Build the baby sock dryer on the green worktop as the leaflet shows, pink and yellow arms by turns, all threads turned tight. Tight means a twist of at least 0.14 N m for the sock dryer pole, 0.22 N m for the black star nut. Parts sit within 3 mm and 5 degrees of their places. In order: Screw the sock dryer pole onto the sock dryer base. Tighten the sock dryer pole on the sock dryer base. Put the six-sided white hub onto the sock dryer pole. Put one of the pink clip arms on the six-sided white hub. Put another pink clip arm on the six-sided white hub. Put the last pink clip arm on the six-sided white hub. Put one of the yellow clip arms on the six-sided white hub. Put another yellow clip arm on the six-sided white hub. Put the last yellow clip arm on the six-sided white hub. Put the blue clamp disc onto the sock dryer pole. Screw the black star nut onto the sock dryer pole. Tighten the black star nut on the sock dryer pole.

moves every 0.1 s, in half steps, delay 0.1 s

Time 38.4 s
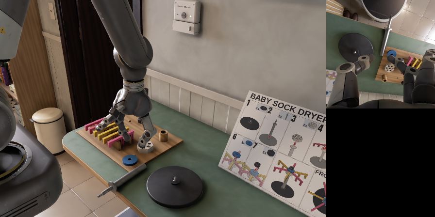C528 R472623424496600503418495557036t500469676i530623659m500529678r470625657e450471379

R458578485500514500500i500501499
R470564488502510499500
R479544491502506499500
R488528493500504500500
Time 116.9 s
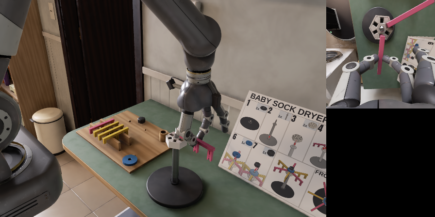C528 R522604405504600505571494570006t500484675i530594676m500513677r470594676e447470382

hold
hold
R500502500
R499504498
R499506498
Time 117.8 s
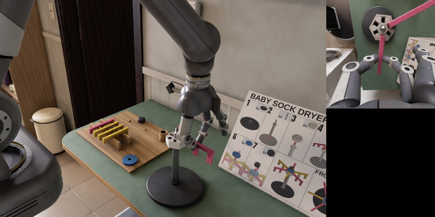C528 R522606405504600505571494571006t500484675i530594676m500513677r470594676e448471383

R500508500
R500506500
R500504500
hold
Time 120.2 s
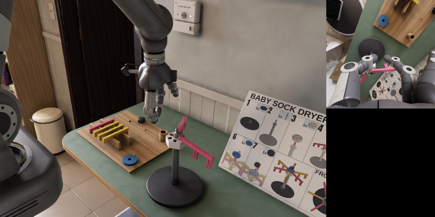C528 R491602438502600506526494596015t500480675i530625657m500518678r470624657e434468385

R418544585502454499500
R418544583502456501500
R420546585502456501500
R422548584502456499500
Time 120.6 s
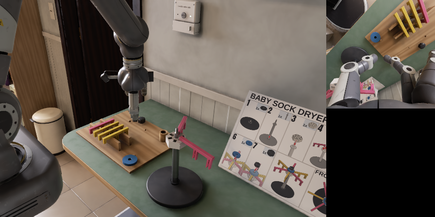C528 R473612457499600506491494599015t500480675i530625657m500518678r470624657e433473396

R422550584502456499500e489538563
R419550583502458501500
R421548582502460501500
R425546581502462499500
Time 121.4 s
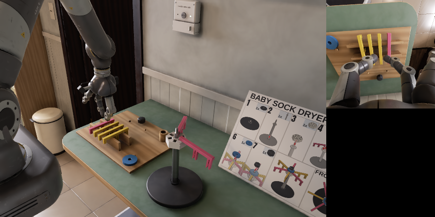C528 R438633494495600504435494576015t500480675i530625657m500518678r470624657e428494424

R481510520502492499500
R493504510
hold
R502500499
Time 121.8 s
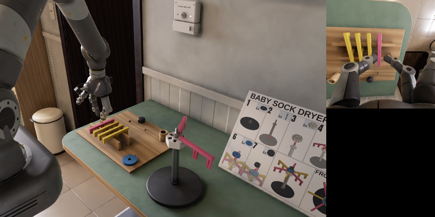C528 R434635498496600504431494572015t500480675i530625657m500518678r470624657e427496426

hold
hold
hold
R500518500500498500500
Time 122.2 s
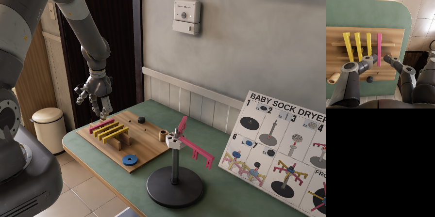C528 R434635498495600505431493572015t500480675i530625657m500518678r470624657e427496426

R498538501500496500500
R498542501
R499530502
R495522504
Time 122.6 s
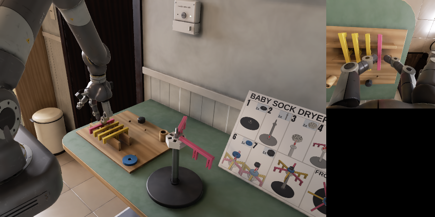C528 R434642498495600504430494571015t500480675i530625657m500518678r470624657e427500428

R491518507e493514510
Re493508506
hold
R502498499
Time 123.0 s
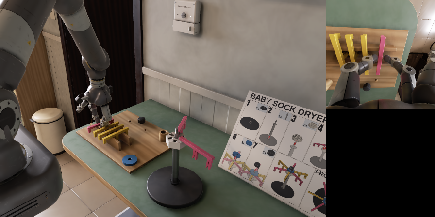C528 R433646499495600505430493571015t500480675i530625657m500518678r470624657e427503431

hold
Rt500503500m500496500
Rt500504500
Rm500496500
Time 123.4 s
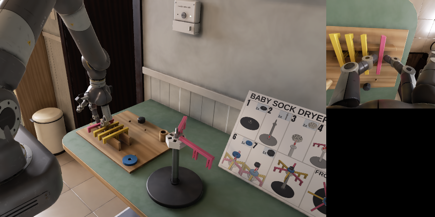C528 R433646499495600505430493571013t500481675i530625657m500516678r470624657e427503431

Rt500504500m500495500
Rt500502499i500499501m500495498
Rt500506497i500494505m500488495r500495505
Rt500511495i500493506m500481491r500493506
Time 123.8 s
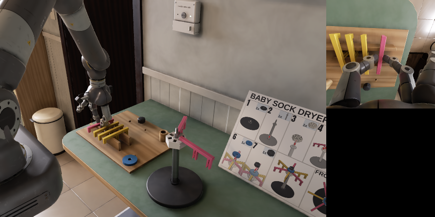C528 R433646499495600505430493571008t500482676i530623658m500514678r470624658e427503430

Rt500512495i500492506m500481491r500493506
R500500500t500512495i500492506r500492506
R500496500i500492506r500492506
R500474500i500492505r500492506
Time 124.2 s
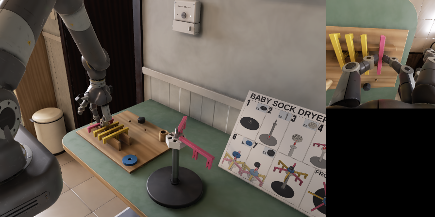C528 R433646499495600505430493571006t500483675i530614666m500513677r470614665e427503430

R501446496501504502500i500492505r500492505
R513418480500528500500i500492505r500492505
R528402461500558500500i500492505r500493504
R539408439500582500500i500492505r500493504e466426433
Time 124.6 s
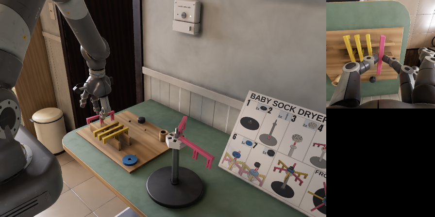C528 R435632496496600506442493581006t500483675i530605671m500513677r470606671e426495425

R551424423498598501500i500492504r500494503e463434434
R554436420498606501500
R554444420498606501500r500496502
R554452420498606501500i500497501r500496502
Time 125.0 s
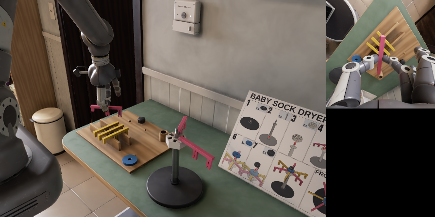C528 R446615480501600508513492599006t500483675i530597675m500513677r470599674e419480410

R554458420498606501500
R554462420498606501500
R555464422498606499500
R556466420498606499500e479486471
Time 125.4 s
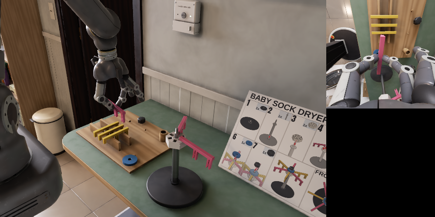C528 R458606462505600505581493558006t500483675i530594676m500513677r470596676e414472398

R556468420498606501500e482488474
R558472419498606501500
R562474416498606499500
R562476412496606499500
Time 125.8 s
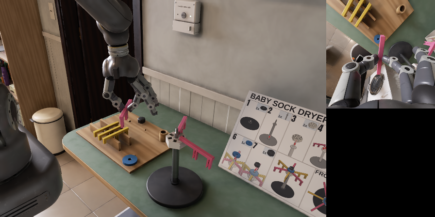C528 R472598441507600499595493470006t500483675i530594676m500513677r470596676e411468389

R564478409498604501500
R566484409498602501500
R566494411498594501500e500512529
R552514427498576499500e502522545
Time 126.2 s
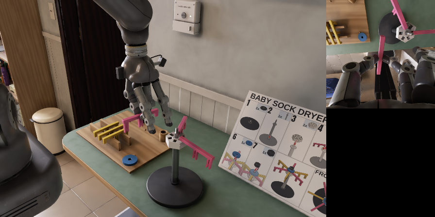C528 R484595424503600495554494416006t500483675i530594676m500513677r470596676e412467388

R536530450498554499500e509524547
R520532474498528499500e511520539
R506528492498508499500e508514527
R500516500
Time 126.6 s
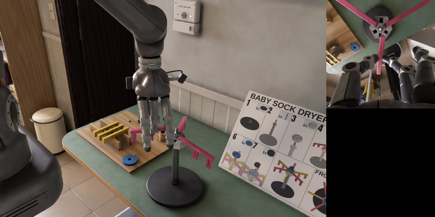C528 R491601414501600493523493403006t500483675i530594676m500513677r470596676e414472397

hold
hold
hold
hold
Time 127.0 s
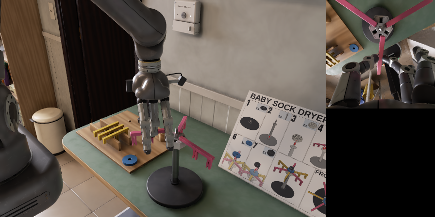C528 R491602414502600493523493403006t500483675i530594676m500513677r470596676e414472399

R500506500500496500500
R502510499502492501500
hold
R499502498500498500500
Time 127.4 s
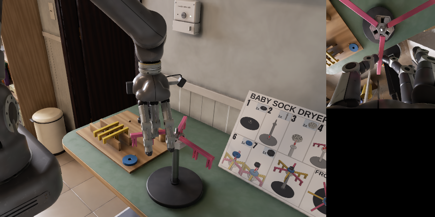C528 R491604414501600494526494404006t500483675i530594676m500513677r470596676e416472399

hold
R500500500
hold
R502502499
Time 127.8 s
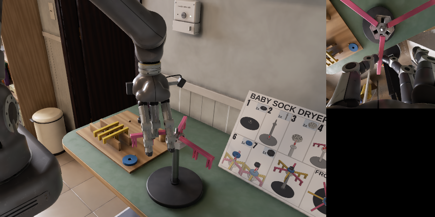C528 R491604414502600494527493404006t500483675i530594676m500513677r470596676e415472399

R500504500
R500506500
R500510500
R500512500
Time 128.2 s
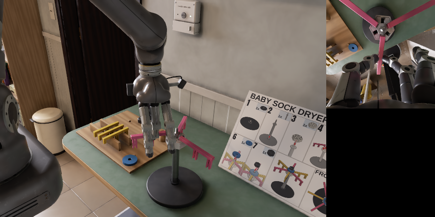C528 R491605414502600494527493404006t500483675i530594676m500513677r470596676e416473400

R500512500
R500510500
R500510500
R500508500
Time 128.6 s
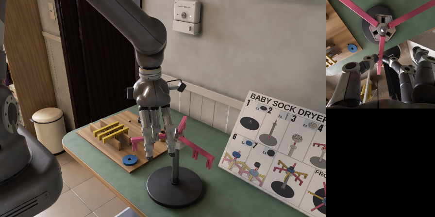C528 R491608414502600494527493404006t500483675i530594676m500513677r470596676e417474402

hold
hold
hold
Rt500506498m500491497
Rt500501500m500499500
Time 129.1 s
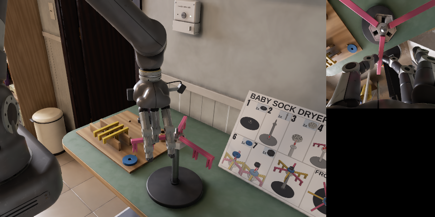C528 R491608414502600494527493404006t500483675i530594676m500513677r470596676e417474402

Rt500498500m500501500
Rt500497500m500502500
Rt500496499m500503499
hold
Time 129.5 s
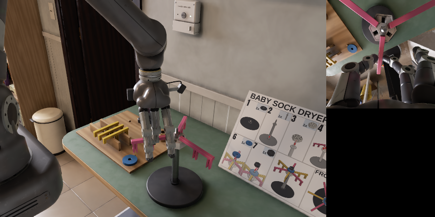C528 R491608414502600494527493404011t500481675i530594676m500515678r470596676e417474402

Rt500499500i500504498m500503500r500504498
R500494500t500498501i500530481m500501500r500529481
R499472502500496500500t500502500i500528482m500495499r500526483
R491452513500484500500t500501501i500523484m500500501r500522484
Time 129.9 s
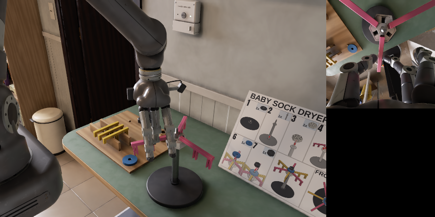C528 R491606415502600494528493404015t500478675i530616664m500517677r470617664e416473400

R467460545500446500500t500504499i500507495m500494498r500506495
R447482577498410501500t500499501i500504497m500502501r500504497
R440506590498394499500t500500501m500502501
R443522587500392500500t500499501
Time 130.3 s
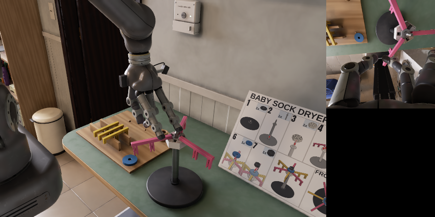C528 R481601429506600495577492436013t500480676i530625657m500516678r470625657e413469392

R446532580501392502500
R450534574502392501500m500501500
R452536572502392501500r500502498
R453536569502394501500
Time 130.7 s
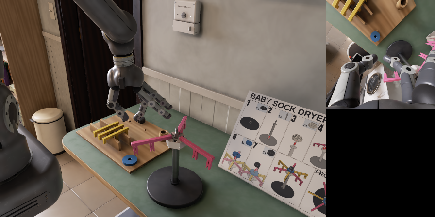C528 R470608446507600500599493515015t500480676i530625657m500518678r470623658e416470395

R454538567502394501500
R455540569502392501500
R455542569500392500500e523524537
R455542569502394501500e526528540
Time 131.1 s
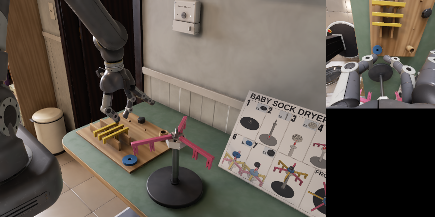C528 R461616460505600505563494577015t500480676i530625657m500518678r470623659e420473400

R453544569502394501500e535530542
R454546571502394501500e538536545
R454546573501396502500
R454546573501402502500
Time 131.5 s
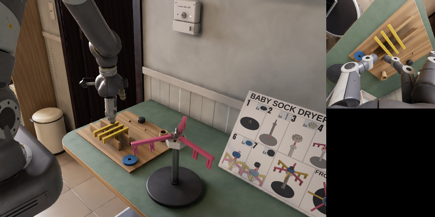C528 R450626476499600506486494599015t500480676i530625657m500518678r470623659e426481410

R458542566502418501500
R465534553502436501500
R475524536502456501500
R486514523502474501500
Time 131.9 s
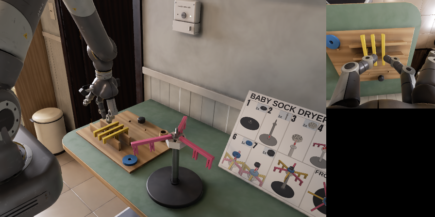C528 R441634490495600504431494572015t500480676i530625657m500518678r470623659e432492421

R494506510502488499500
R499502502
hold
hold
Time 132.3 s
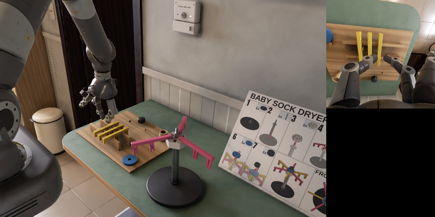C528 R440635491495600505427493569015t500480676i530625657m500518678r470623659e432493422

hold
R500518500500504500500
R500538500500506500500
R498542501
R499532502501502502500
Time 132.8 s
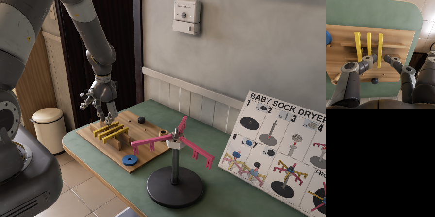C528 R440641492495600505429493570015t500480676i530625657m500518678r470623659e433497425

R495524504
R493518506
hold
R499502502
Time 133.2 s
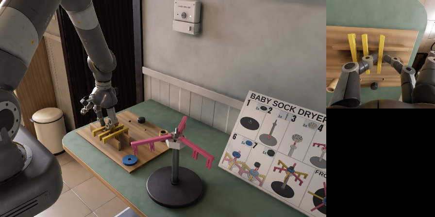C528 R439646493495600505430493571015t500480676i530625657m500518678r470623659e433500428

hold
hold
Rt500505500m500495500r500502498
R499500498500502500500
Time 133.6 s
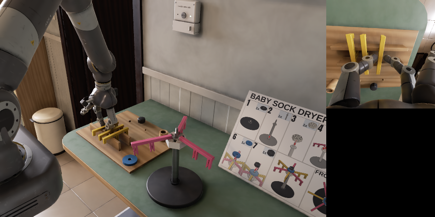C528 R439646493495600505430493571015t500480676i530625657m500518678r470623659e433500428

Rt500506500m500495500
Rt500501499m500498499
R500500500500498500500t500505498i500498502m500491496r500501499
Rt500510495i500494505m500483492r500497502
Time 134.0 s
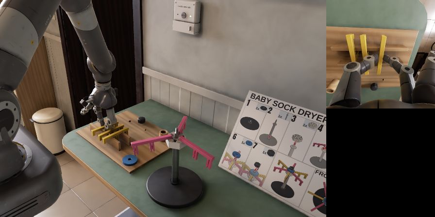C528 R439646493495600505430493571009t500483676i530625657m500515679r470622659e433500427

Rt500513494i500491508m500479490r500493506
Ri500492507r500492506
R500494500t500513495i500492506r500494505
R500472500i500492506r500495504
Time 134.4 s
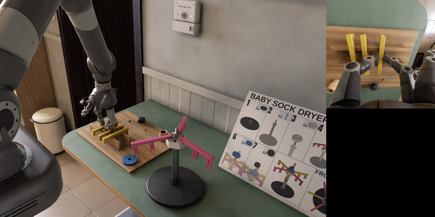C528 R439646493495600505430493571006t500484675i530618663m500513677r470614666e433500428

R503446497i500493505r500494504
R518420484500504500500r500496503
R539404470500508500500
R562406454498512501500e507438436
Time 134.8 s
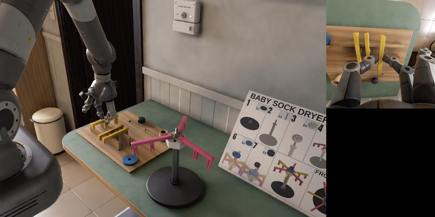C528 R440635491495600505431492572006t500484675i530607671m500513677r470606672e433493422

R575420441498514501500
R582432435498516501500
R587436432498516501500
R590442429498516501500
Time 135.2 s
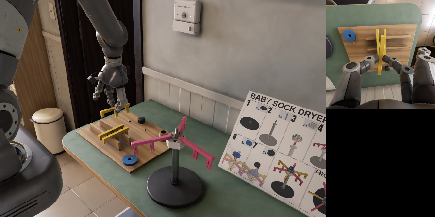C528 R456616480496600506438492578006t500484675i530606671m500513677r470607671e436480407

R592446428498516501500
R593450430498518501500
R594454428498518501500
R596458427498516499500
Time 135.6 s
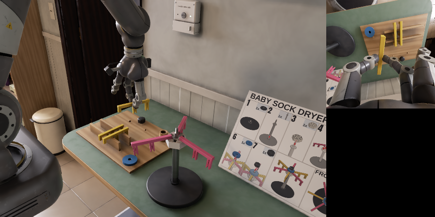C528 R478602462496600507450492586006t500484675i530606671m500513677r470607671e440471390

R596460427498516499500
R596464427498518501500
R597468425498518501500
R597476425498516501500
